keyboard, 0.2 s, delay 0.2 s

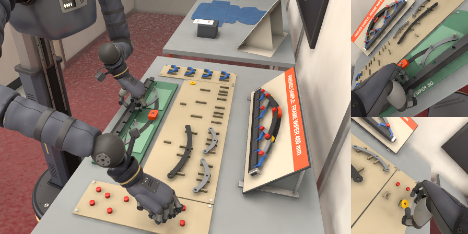R -31 629 471, 0 100 0, 97 0 -26, 19, tips 17 23 107, 17 70 108, 6 44 74, -10 40 66, -22 39 59. L -151 634 937, -15 98 11, -95 -18 26, 14, tips 18 -27 107, 17 -66 108, 7 -45 63, -10 -43 56, -22 -42 51. Camera 658, 1 58 81, 100 -2 0

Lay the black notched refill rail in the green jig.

L> f2 s2 x14
